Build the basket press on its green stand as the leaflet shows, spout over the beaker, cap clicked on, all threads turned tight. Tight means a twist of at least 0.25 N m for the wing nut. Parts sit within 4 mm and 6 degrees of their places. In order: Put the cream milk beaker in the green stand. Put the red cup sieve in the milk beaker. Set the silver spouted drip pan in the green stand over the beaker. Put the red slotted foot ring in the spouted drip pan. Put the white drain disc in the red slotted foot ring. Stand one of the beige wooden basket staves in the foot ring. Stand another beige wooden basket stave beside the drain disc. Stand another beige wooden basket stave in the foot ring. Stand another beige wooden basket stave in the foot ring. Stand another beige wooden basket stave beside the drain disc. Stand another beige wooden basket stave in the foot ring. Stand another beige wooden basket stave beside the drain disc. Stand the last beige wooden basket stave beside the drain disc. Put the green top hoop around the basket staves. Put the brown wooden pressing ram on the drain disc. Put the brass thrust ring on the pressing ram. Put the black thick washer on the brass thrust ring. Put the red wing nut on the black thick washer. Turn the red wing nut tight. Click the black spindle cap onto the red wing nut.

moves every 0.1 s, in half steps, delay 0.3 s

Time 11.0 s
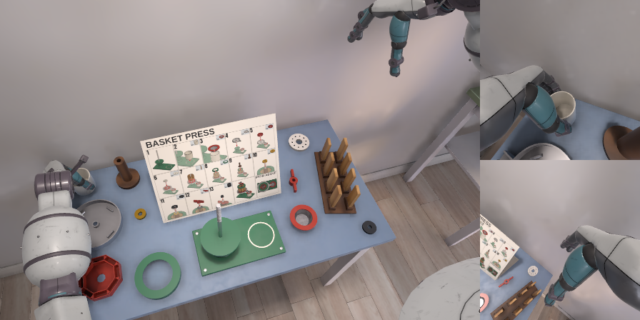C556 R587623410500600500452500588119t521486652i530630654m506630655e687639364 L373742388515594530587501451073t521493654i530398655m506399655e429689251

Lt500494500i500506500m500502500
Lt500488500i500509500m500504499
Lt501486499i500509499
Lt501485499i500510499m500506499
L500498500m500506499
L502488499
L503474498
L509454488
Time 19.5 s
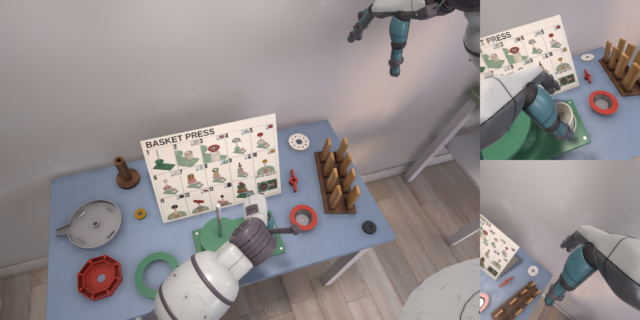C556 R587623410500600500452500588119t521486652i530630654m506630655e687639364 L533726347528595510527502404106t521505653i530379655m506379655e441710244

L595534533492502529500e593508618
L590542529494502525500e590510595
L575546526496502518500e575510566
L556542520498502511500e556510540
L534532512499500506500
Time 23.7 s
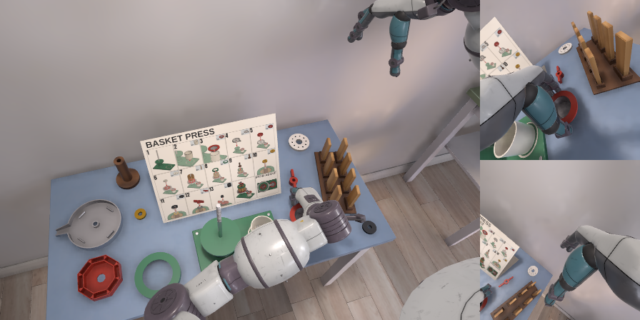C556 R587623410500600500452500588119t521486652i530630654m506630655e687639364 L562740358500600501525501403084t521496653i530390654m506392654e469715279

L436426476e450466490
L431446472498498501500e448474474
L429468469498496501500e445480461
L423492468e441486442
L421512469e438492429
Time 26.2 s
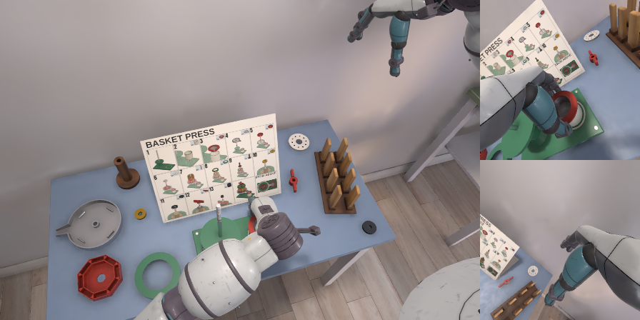C556 R587623410500600500452500588119t521486652i530630654m506630655e687639364 L529733345499600501527501404085t521496653i530390655m505392655e444709255

Lt500501500i500499500m500499500
hold
Lt500501500i500499500m500499500
Li500499500m500499500
Lt500503500i500497500m500497500
Lt500506500i500493500m500492500
Lt500507500i500492500m500490500
Lt500504500
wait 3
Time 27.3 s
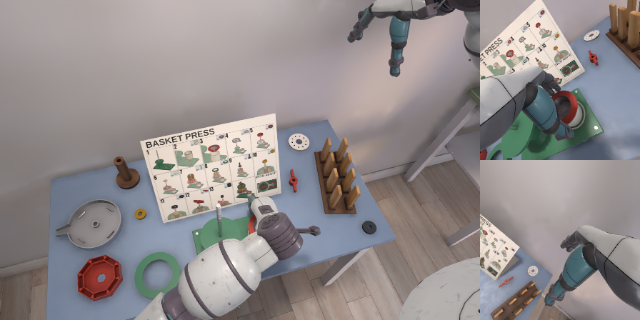C556 R587623410500600500452500588119t521486652i530630654m506630655e687639364 L528734345499600500527501404103t521505653i530381655m505382655e444709255

hold
L500498500
L500478500e496488511
L500458500e495482519
L498450504e496480521
L492452506e496480521
L481446515e489474518
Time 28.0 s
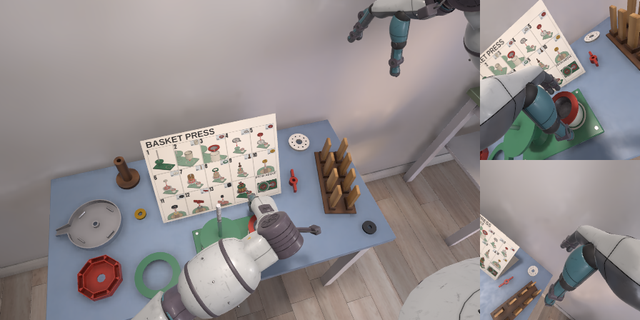C556 R587623410500600500452500588119t521486652i530630654m506630655e687639364 L528729345499600501527501404105t521505653i530380655m505380655e443707256

L472440519e486468518
L472430516t500499500e484464522
L480424510e489464528
L492412503e495462539
L502398499e489434551
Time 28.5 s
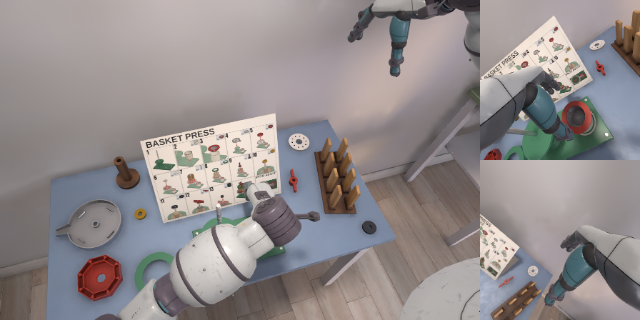C556 R587623410500600500452500588119t521486652i530630654m506630655e687639364 L523714348499600501527501404105t521505653i530380655m505380655e441699261

L509394496e474392558
L511392494e464358555
L511394492e465344547
L514394489e470338536
L516394491e477334525
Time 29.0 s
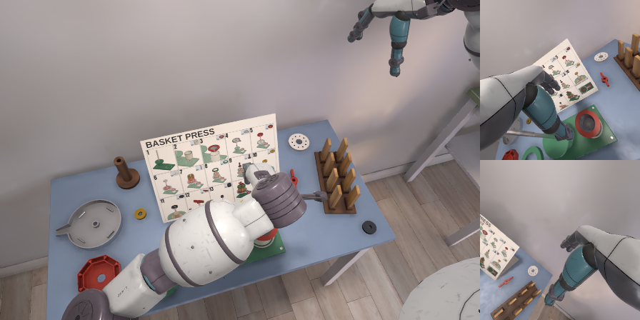C556 R587623410500600500452500588119t521486652i530630654m506630655e687639364 L524689348499600501527501404104t521504653i530380655m505380655e435677274

L517396492e484332515
L514412492e488350501
L512430493e495376494
L506458495e497430492
Le499474496
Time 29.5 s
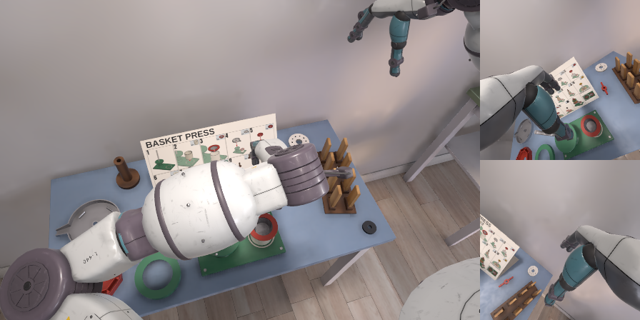C556 R587623410500600500452500588119t521486652i530630654m506630655e687639364 L527663345498600501527501404104t521504653i530380655m505380655e430636280

hold
L497500502502498499500
hold
hold
hold
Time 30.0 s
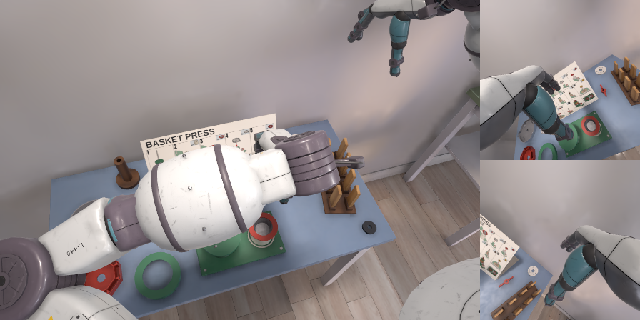C556 R587623410500600500452500588119t521486652i530630654m506630655e687639364 L528658345499600500528501404104t521504653i530380655m505380655e430626279

L498502501498502501500
L488506504495502504500
L473510508489504506500e492486486
L457514510485504507500e490476477
L441516512479506509500e484474469
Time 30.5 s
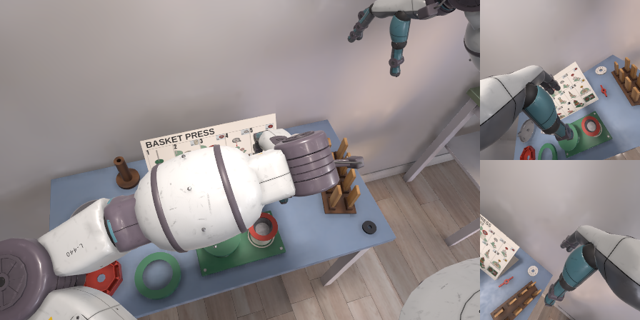C556 R587623410500600500452500588119t521486652i530630654m506630655e687639364 L527658345497600499527500404104t521504653i530380655m505380655e430626278

L428518515476508508500e482472463
L413520514473508508500e476466453
L397518513471510505500e477464447
L384512510470510500500e475460441
Re498502501 L374508506470510497500e476462435
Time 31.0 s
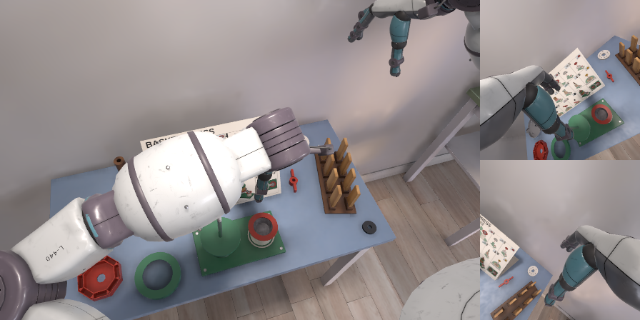C556 R587623410500600500452500588119t521486652i530630654m506630655e687639364 L510663347489597480522483404104t521504653i530380655m505380655e425619270

L364502503475510494500e477464430
L356498499479510489500e477464424
L351494493483510485500e479464420
L348490485488510481500e481472419
L348486483495508481500e482478418
